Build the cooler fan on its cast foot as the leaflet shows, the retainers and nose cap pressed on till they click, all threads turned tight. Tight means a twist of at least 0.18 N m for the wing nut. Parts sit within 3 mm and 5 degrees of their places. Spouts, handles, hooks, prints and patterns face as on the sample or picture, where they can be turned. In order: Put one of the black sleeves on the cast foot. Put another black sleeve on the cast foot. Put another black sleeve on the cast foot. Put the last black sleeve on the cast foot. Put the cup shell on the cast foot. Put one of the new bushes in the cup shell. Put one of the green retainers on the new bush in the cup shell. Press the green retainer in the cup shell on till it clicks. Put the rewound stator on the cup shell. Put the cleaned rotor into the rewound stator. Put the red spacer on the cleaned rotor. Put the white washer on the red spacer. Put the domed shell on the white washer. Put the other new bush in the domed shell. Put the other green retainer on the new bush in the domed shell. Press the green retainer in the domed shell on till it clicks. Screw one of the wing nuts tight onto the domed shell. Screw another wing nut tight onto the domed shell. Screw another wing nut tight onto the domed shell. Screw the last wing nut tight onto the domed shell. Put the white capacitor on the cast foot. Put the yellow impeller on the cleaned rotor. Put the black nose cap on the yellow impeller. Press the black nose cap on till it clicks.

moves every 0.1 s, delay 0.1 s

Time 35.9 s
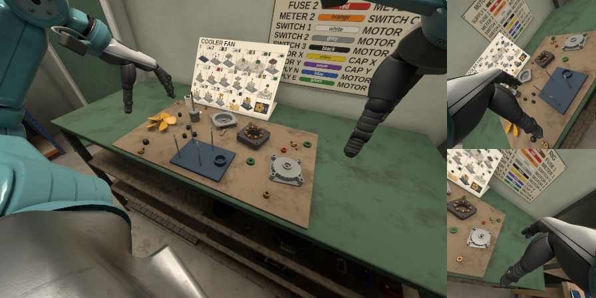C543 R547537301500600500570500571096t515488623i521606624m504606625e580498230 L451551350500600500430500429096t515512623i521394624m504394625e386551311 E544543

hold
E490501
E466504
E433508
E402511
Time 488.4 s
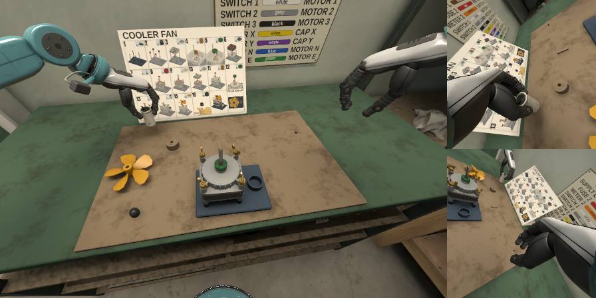C548 R569553328500600500429500571024t515528625i523566626m506567626e626526256 L442574354500600501426501432025t515473624i524433626m506433625e381532281 E500548

L545481471500495499500t500486497i499507498
L545482471499495499500m500507498
L545481472499495499500
L545481472500495500500t501486496e517479510
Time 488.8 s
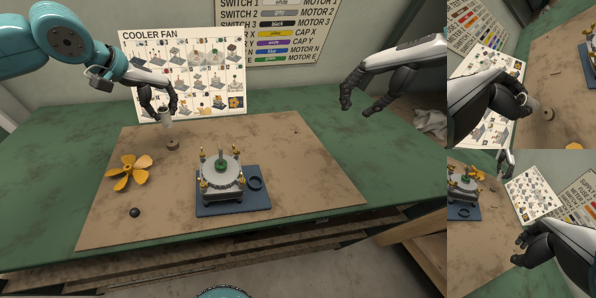C548 R569553328500600500429500571024t515528625i523566626m506567626e626526256 L461567342501600501431501427024t515472625i524433625m506433625e385526283 E500548

L545481471500495500500e520477511
L545481471500495500500e524475511
L545481472499495499500
L545481472499495499500
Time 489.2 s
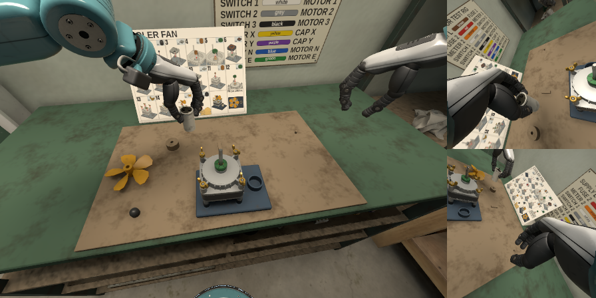C548 R569553329500600500429500571024t515528625i523566626m506567626e626526257 L480559330501600501437501423024t515472624i524433625m506433625e394517288 E500548

L545482472500495500500
L545482472500495500500
L545482471500495500500e543471504
L545484471500494499500
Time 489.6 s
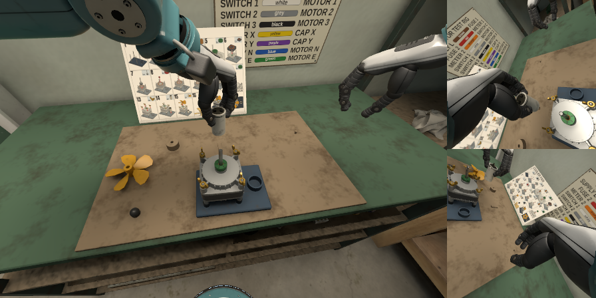C548 R569553328500600500429500571024t515528625i523566626m506567626e626526257 L498551318500600501443501418024t515472624i524433625m506433625e410506292 E500548

L545490471500495499500
L539508475500496499500
L531529480500496500500
L518545489
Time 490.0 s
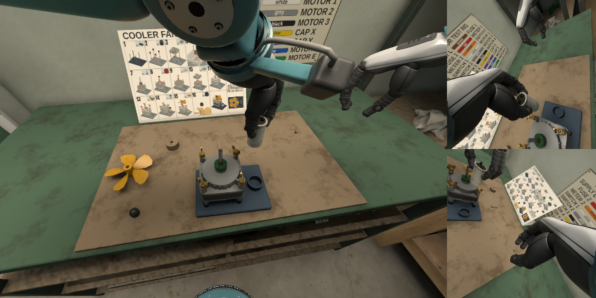C548 R569553328500600500429500571024t515528625i523566626m506567626e625526257 L514554308501600502448502414024t515472624i524433625m506433626e428500293 E500548

L508552495e517516511
L501552499
L500546499
L500535500
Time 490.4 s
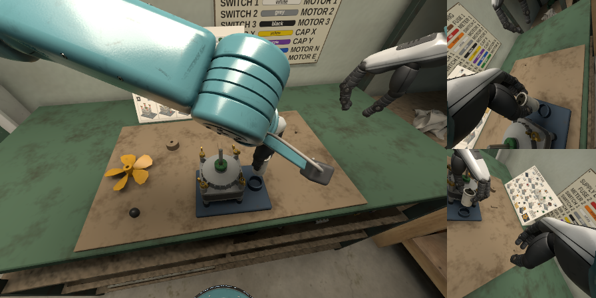C548 R569553328500600500429500571024t515528625i523566626m506567626e626526256 L517575307501600502449502414024t515472624i524433625m506433626e433508298 E500548

L500523500
L500511500
hold
hold
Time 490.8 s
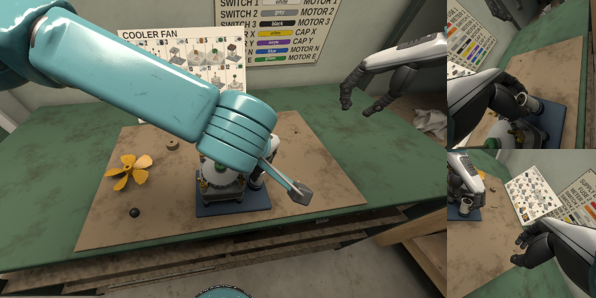C548 R569553328500600500429500571024t515528625i523566626m506567626e626526256 L517581306501600502449502414024t515472624i524433625m506433626e434512299 E500548

L499500500
hold
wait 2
L500501500500501501500
L500503500501502501500
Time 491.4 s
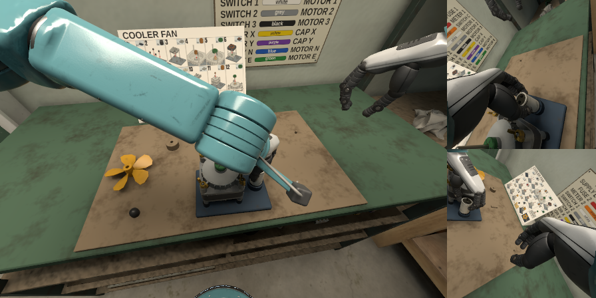C548 R569553328500600500429500571024t515528625i523566626m506567626e626526256 L516581306500600502448502414024t515472624i524433625m506433626e434512299 E500548

L500504500501503501500
L500503500501503500500
L500504500501502500500t502486496m500507497
L500506499
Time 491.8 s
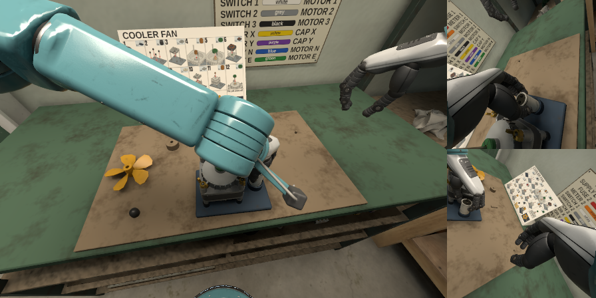C548 R569553328500600500429500571024t515528625i523566626m506567626e626526256 L516583307500600503445503416024t515472624i524433625m506433625e434513300 E500548

L500507499e503500500
L500507500
L500506500t501490498i499505499m500505499
L500506500
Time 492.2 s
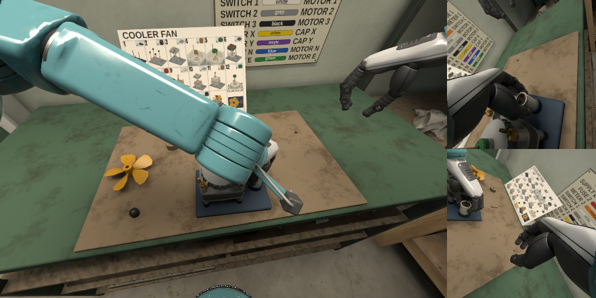C548 R569553328500600500429500571024t515528625i523566626m506567626e626526256 L516585306500600503445503416024t515472624i524433625m507433625e435513300 E500548

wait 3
L500501500t500495499i499503499m500503499
Lt500501500i500501500m500501500
Li500499500m500499500
Lt500501500i500498500m500498500
Lt500502500i500497500m500497500
Lt500503500i500497500m500497500
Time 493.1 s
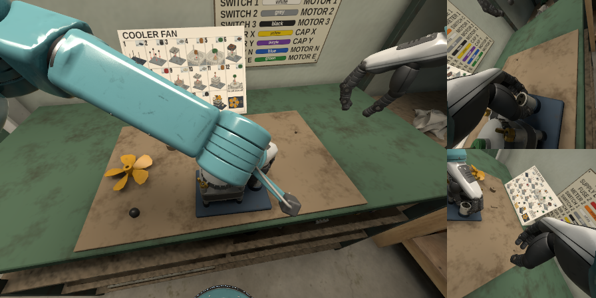C548 R569553328500600500429500571024t515528625i523566626m506567626e626526256 L516586306500600503445503416030t515475625i524430626m507430626e435514300 E500548

Lt500504500i500497500m500497500
hold
Lt500501500
Li500501500
Li500501500
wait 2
L500491500
L500481500
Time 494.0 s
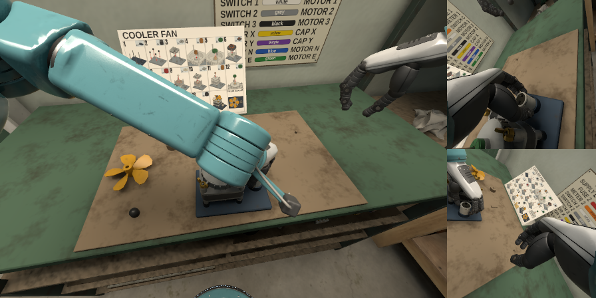C548 R569553328500600500429500571024t515528625i523566626m506567626e626526256 L516585306500600503445503416035t515478625i524429626m507428626e435513300 E500548

L500468500
L500457500
L500449500e491472485
L499446500
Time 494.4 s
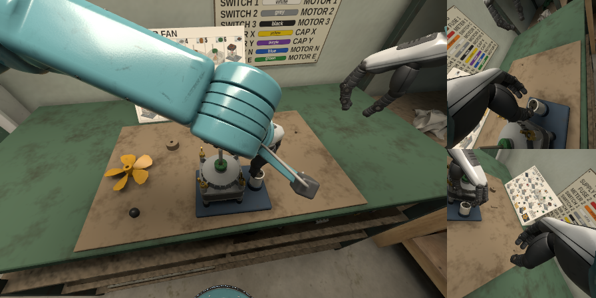C548 R569553328500600500429500571024t515528625i523566626m506567626e626526256 L516569306500600503445503416035t515478625i524429626m507428626e432505296 E500548

L493447501500503500500
L484452502500506500500
L470470505500512500500
L459491506499516501500
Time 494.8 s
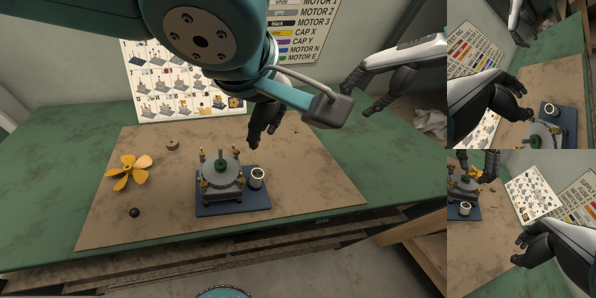C548 R569553328500600500429500571024t515528625i523566626m506567626e625526256 L510550307500600504438503422035t515478625i524429626m507428626e421500292 E500548

L453510507499519501500e442526495
L452519506499519500500
L452524506499519500500
L452524506500519501500
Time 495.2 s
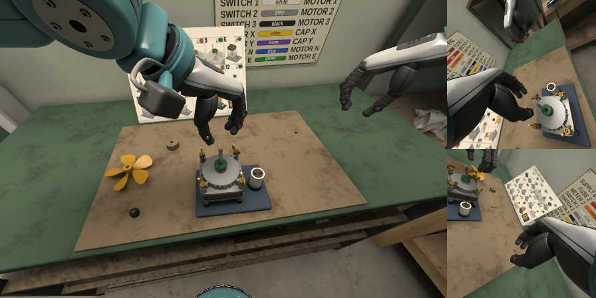C548 R569553328500600500429500571024t515528625i523566626m506567626e626526256 L490556310501600502419502441035t515478625i524429626m507428626e397513288 E500548

L452524507500519501500
L452524507499519501500
L452524507499520501500e467527475
L452523507500520501500
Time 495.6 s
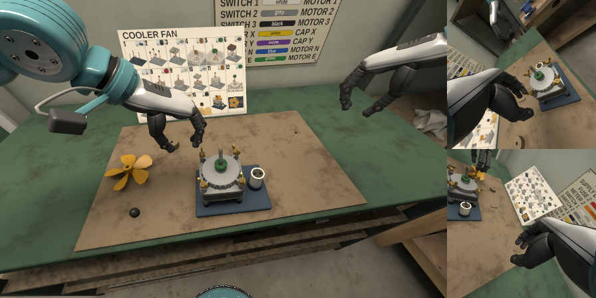C548 R569553328500600500429500571024t515528625i523566626m506567626e626526256 L470566313501600501406501465035t515478625i524429626m507428626e380528279 E500548

L453523506500519501500
L453524506500519501500
L452524507500520501500
L452523507500520501500
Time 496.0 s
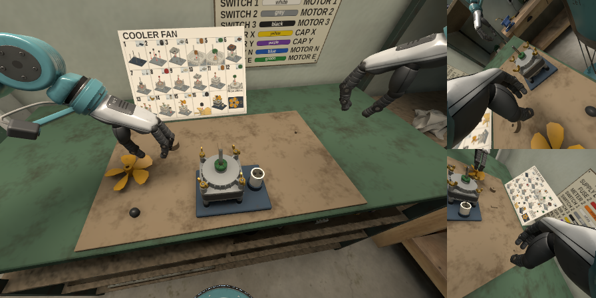C548 R569553328500600500429500571024t515528625i523566626m506567626e626526256 L450576315501600501400501492035t515478625i524429626m507428626e372537270 E500548

L456522506500518501500
L461519506500516501500
L471514504500512501500
L481510503500508501500
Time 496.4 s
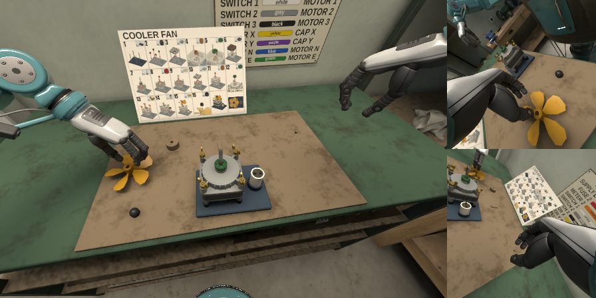C548 R569553328500600500429500571024t515528625i523566626m506567626e626526256 L434584317501600500401501514035t515478625i524429626m507428626e370541267 E500548

L491505501500504501500
L497502501
hold
hold
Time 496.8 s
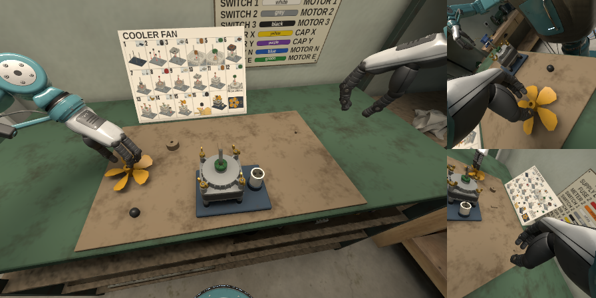C548 R569553328500600500429500571024t515528625i523566626m506567626e626526256 L432585318500600500402500518035t515478625i524429626m507428626e370542267 E500548

hold
L500503500e500497500
L499506500
L499506500
L499506500
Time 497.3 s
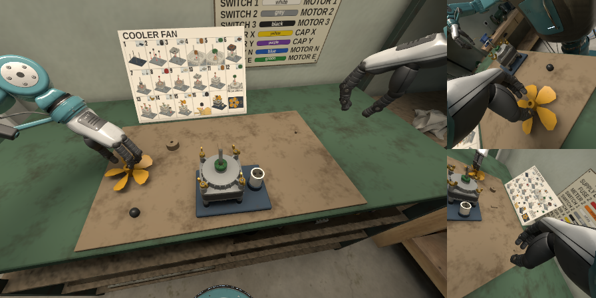C548 R569553328500600500429500571024t515528625i523566626m506567626e626526256 L432587318500600500402500518035t515478625i524429626m507428626e370541267 E500548

L500507500
L500508500
L500509500
L500508500
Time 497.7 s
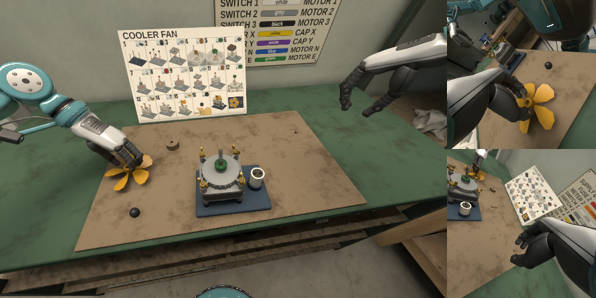C548 R569553328500600500429500571024t515528625i523566626m506567626e626526256 L432590318500600500402500518035t515478625i524429626m507428626e370542266 E500548

L500505500
hold
hold
Lt500496500i500504500m500504500
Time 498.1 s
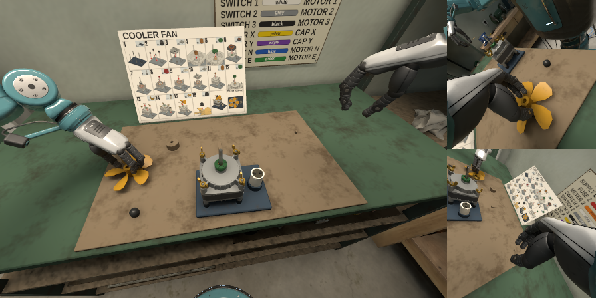C548 R569553328500600500429500571024t515528625i523566626m506567626e626526256 L432592318500600500402500518035t515478625i524429626m507428626e370543266 E500548

Lt500494500i500506500m500506500
Lt500494500i500506500m500506500
Lt500495500i500506500m500506500
Lt500495500i500506500m500506500
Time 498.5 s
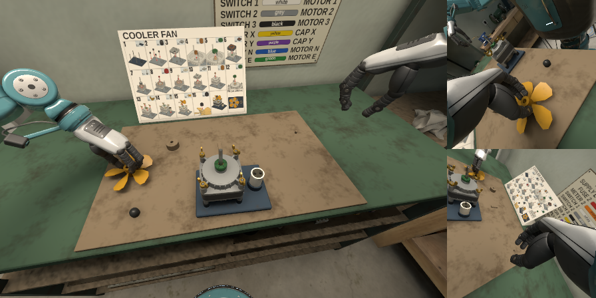C548 R569553328500600500429500571024t515528625i523566626m506567626e626526256 L432592318500600500402500518022t515472625i524436626m507435626e370543266 E500548

Lt500495500i500506500m500506500
Lt500499500i500502500m500506500
Lt500496499i499503499m500502499
Lt501489497i499505498m499504497
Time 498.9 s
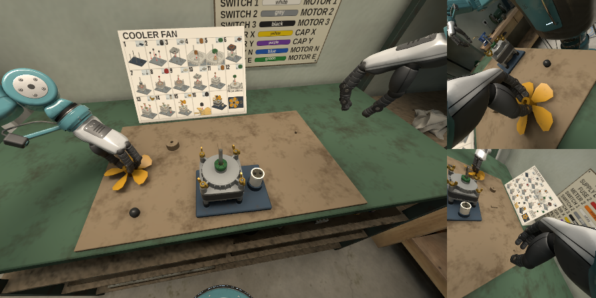C548 R569553328500600500429500571024t515528625i523566626m506567626e626526256 L432592318500600500402500518017t515471625i524439626m507440626e370543266 E500548

Lt502483495i499507498m499506497
Lt501487496i499506498m500505497
Lt501487496i499507498m500506498
Li498507498
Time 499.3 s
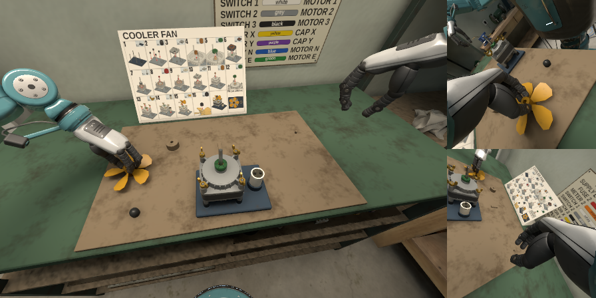C548 R569553328500600500429500571024t515528625i523566626m506567626e626526256 L432592318500600500402500518014t515468624i524439626m506439625e370543266 E500548

hold
Lm500507497
Li499508497
L500495500t501487496
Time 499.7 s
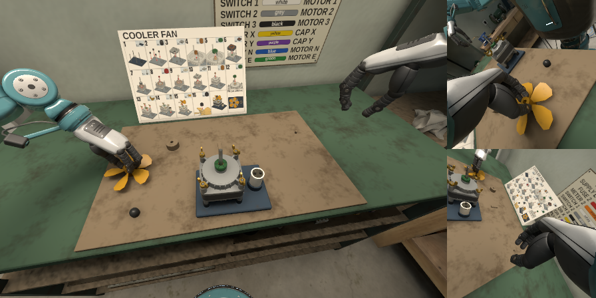C548 R569553328500600500429500571024t515528625i523566626m506567626e626526256 L432592318500600500402500518014t515468624i524439626m507439626e370543266 E500548

L500486500t501486496
L503473499
L509461498500498501500
L519455496500495501500t501485495m499507497
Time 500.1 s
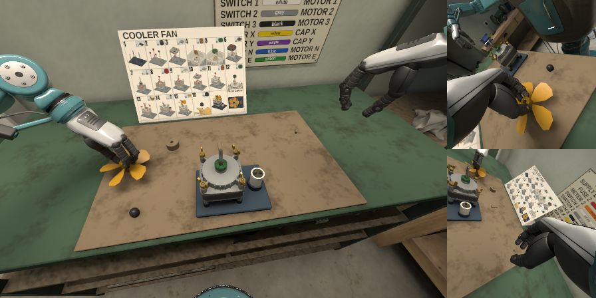C548 R569553328500600500429500571024t515528625i523566626m506567626e626526256 L433582318500600500401500517014t515469624i525440625m507439625e370540267 E500548

L530455494500492500500e505481507
L539461492499489499500t501484495i498508498
L547468490499487500500m500508497
L550473489500486500500
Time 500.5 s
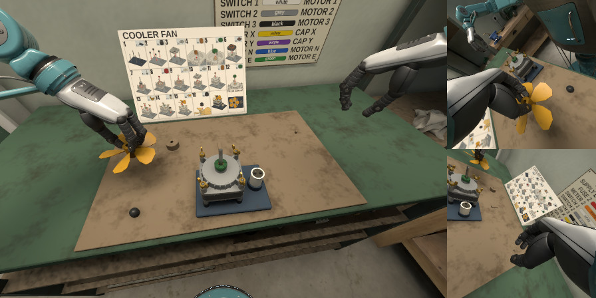C548 R569553328500600500429500571024t515528625i523566626m506567626e626526256 L448565314499600500400499502014t515468624i525440626m506439625e374533272 E500548

L551474489500486499500
L551474489500486499500e521474519
L552474490500486499500e525470519
L552474490500486499500e531467519
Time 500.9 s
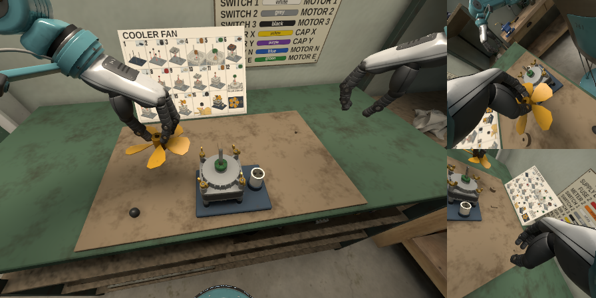C548 R569553328500600500429500571024t515528625i523566626m506567626e626526256 L470554310499600500402499482014t515468624i525440626m506439626e382522280 E500548

L551474489500486499500
L549479489500486500500
L546486490500487499500
L535497493500490499500
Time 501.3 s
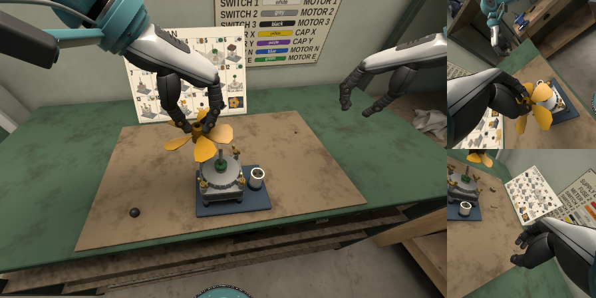C548 R569553328500600500429500571024t515528625i523566626m506567626e625526256 L490546306499600500407499464014t515468624i525440626m506439626e397509286 E500548

L518509496
L505513499e503499501
Le499500499
L500501500
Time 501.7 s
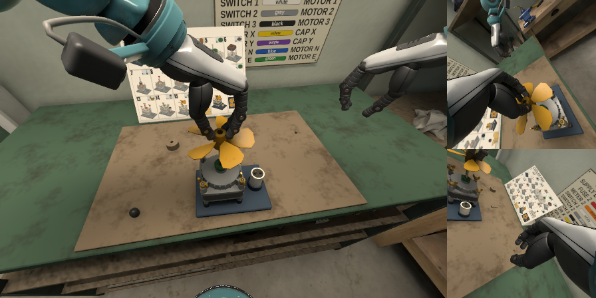C548 R569553328500600500429500571024t515528625i523566626m506567626e626526256 L495549304499600500409499460014t515468624i525440626m506439626e401507287 E500548

hold
L500500500500499500500
hold
L500500500500500500500i498509496
hold
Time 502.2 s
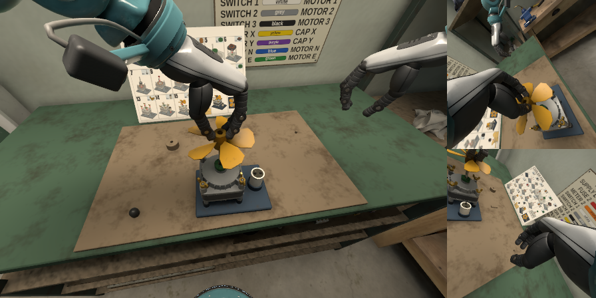C548 R569553328500600500429500571024t515528625i523566626m506567626e626526256 L495549304500600500409500459014t515468624i525440626m506439626e401507287 E500548

hold
L499502500500500499500t502481494i497510497m499509496
L499503500500501498500t502476491i497513496m499512494
L499504501500501497500t503475490i497514495m499513494
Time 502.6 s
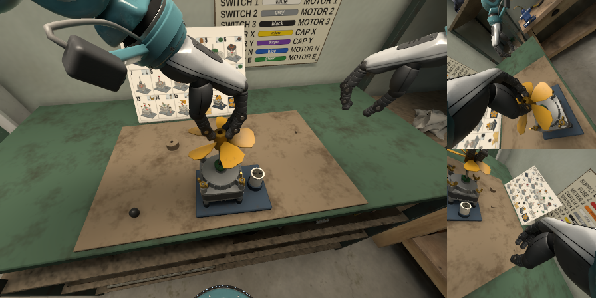C548 R569553328500600500429500571024t515528625i523566626m506567626e626526256 L495549304501600500409500459013t515468624i524440625m506440626e400508287 E500548

L500503501
L500505500
L500507500
L500510500
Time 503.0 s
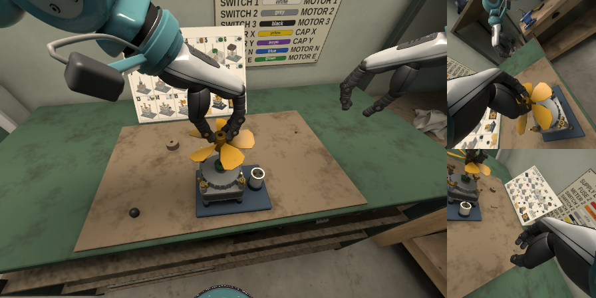C548 R569553328500600500429500571024t515528625i523566626m506567626e626526256 L495551305503600500408503460012t515467624i524440626m505440625e399510288 E500548

L500513500499500499500
L499519500
L499523500
L499522500500500501500
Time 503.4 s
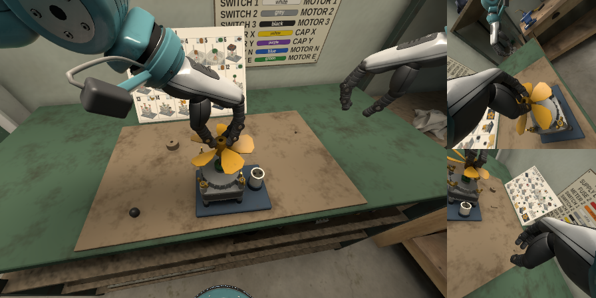C548 R569553328500600500429500571024t515528625i523566626m506567626e626526257 L495556305504600500408504460012t515467624i524440625m505440625e398513289 E500548

L500518500
L499515500
L499515500
L499514500
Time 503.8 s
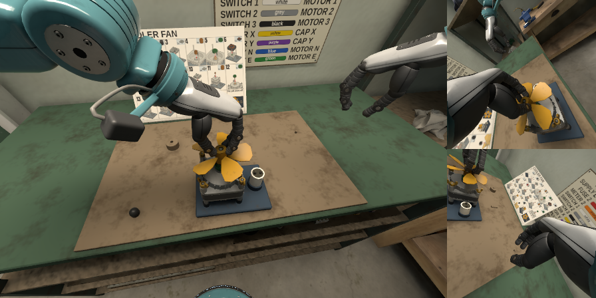C548 R569553328500600500429500571024t515528625i523566626m506567626e626526257 L495561305504600500408504460012t515467624i524440625m505440625e398514290 E500548

L500513500
L499511500t502476491
Lt503475490i497513495
hold
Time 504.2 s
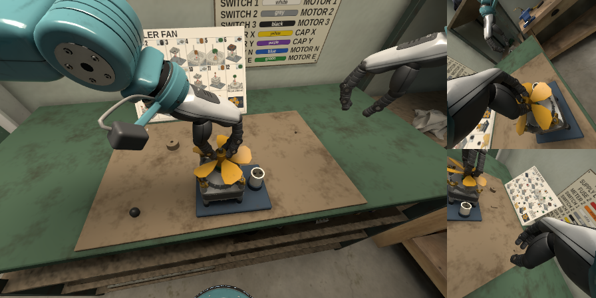C548 R569553328500600500429500571024t515528625i523566626m506567626e626526257 L495562305505600501408504460012t515468624i524441625m505440625e398515290 E500548

hold
L499505500e502498500
L500500500e502495499
L500500500499502501500
L500501500500504500500
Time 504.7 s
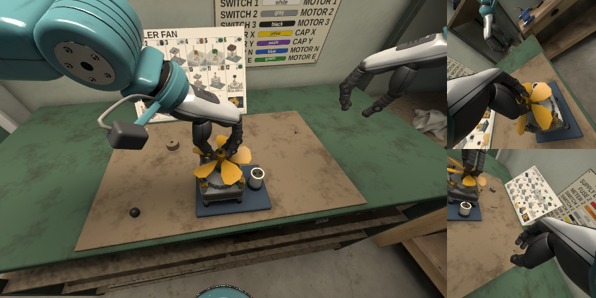C548 R569553328500600500429500571024t515528625i523566626m506567626e626526257 L495562305504600500408503460012t515468624i524440625m505440625e398514290 E500548

L500501500500503500500
hold
hold
Lt501487496i499507498m500506497
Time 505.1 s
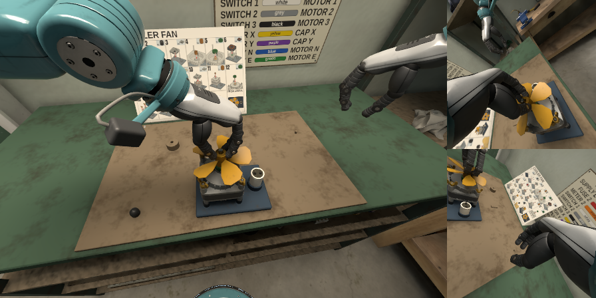C548 R569553328500600500429500571024t515528625i523566626m506567626e626526257 L495562305504600500407503463015t515469624i524440626m505440625e398515290 E500548

Lt500499500i500501500m500501500
Lt500501500i500499500m500499500
Lt500501500i500498500m500498500
Lt500501500i500498500m500498500
Lt500502500i500497500m500497500
Lt500507500i499492500m500492500
Lm501492500
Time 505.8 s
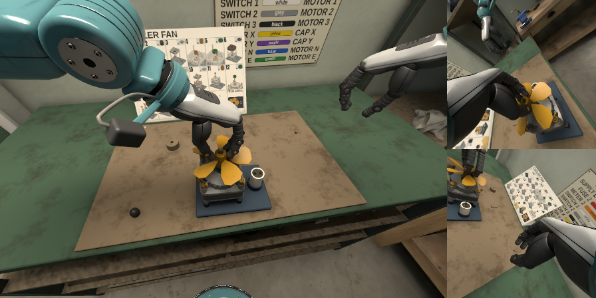C548 R569553328500600500429500571024t515528625i523566626m506567626e626526256 L495562305504600500407503463022t515472624i524435626m505435625e398515290 E500548

Lt500504500i500496500m501495500
Lm501499500
hold
Lt500499500
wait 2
L500491500
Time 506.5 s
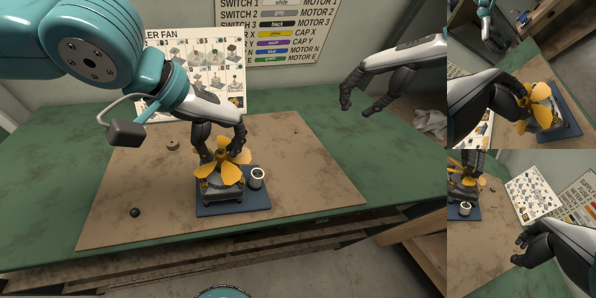C548 R569553328500600500429500571024t515528625i523566626m506567626e626526256 L495562305504600500407503463030t515476624i524431626m506430625e398515290 E500548

L499481500
L496468499500502500500
L490462498500504501500t500502500i500498500m500499500
L477472495500510501500
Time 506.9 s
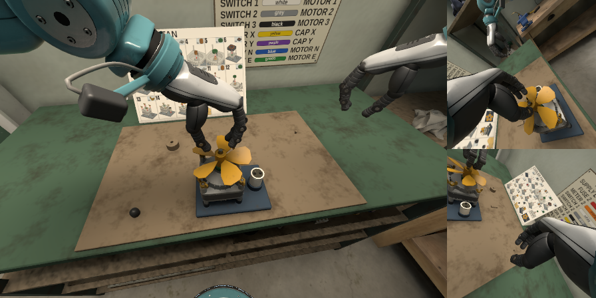C548 R569553328500600500429500571024t515528625i523566626m506567626e626526256 L493551304503600500406503466030t515476624i524430626m506430625e397512288 E500548

L464491491500515501500e472513485
L455510490500518500500
L454523489500519500500
L454530489500520501500
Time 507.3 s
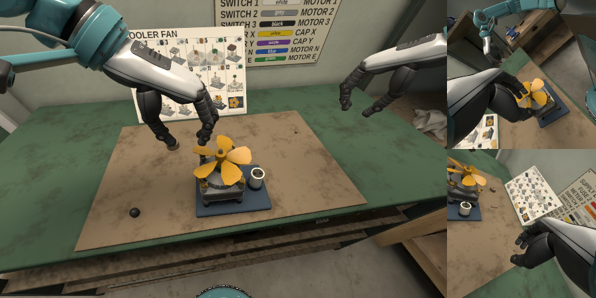C548 R569553328500600500429500571024t515528625i523566626m506567626e626526256 L476552300503600500401503489033t515477624i524429626m506430625e384521281 E500548

L454531489500520502500
L454531489500520501500
L455532489500519501500e477522472
L459535490500518501500e481517473
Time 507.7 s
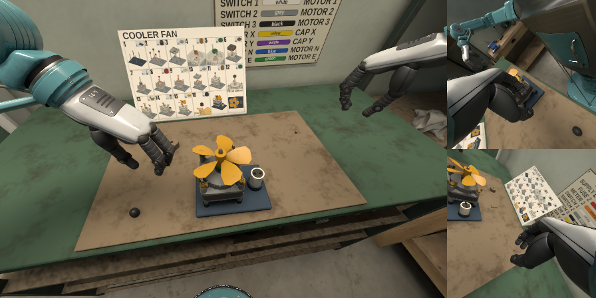C548 R569553328500600500429500571024t515528625i523566626m506567626e626526256 L457565296502600500401502517033t515477624i524429626m506430625e372533270 E500548

L464539491500516501500
L473543493500512501500
L483542496501507501500
L492533498501503501500
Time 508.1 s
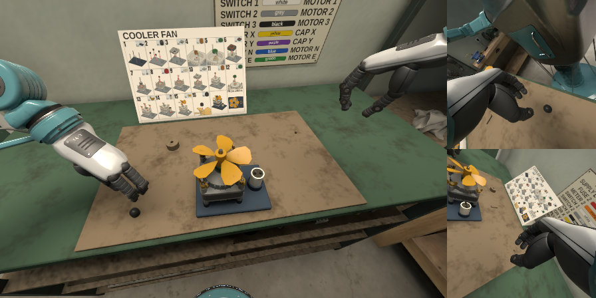C548 R569553328500600500429500571024t515528625i523566626m506567626e626526256 L446582293501600500406501534033t515477624i524429626m506430625e367540262 E500548

L498523500
L500511500
L500504500
hold
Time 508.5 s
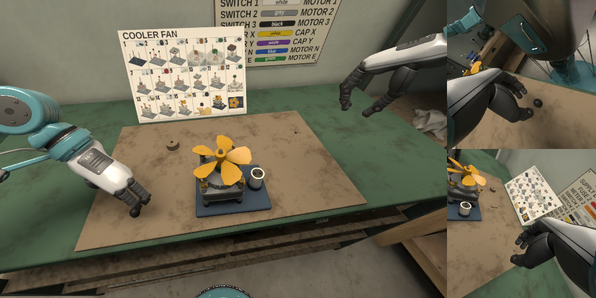C548 R569553328500600500429500571024t515528625i523566626m506567626e626526256 L445588293501600500406501535033t515477624i524429626m506430625e367542261 E500548

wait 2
L499506497
L498512493
L497516492
L497516494
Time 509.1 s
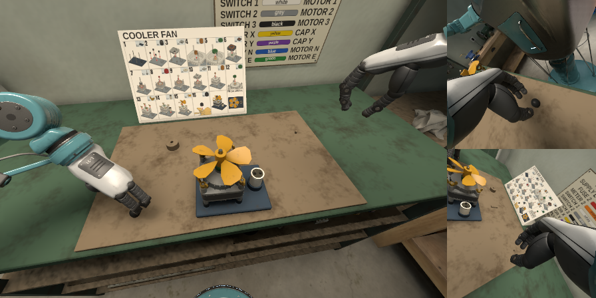C548 R569553328500600500429500571024t515528625i523566626m506567626e626526256 L444591291501600500406501534033t515477624i524429626m506430625e366543259 E500548

L499514497
L500512499
L500507500
hold
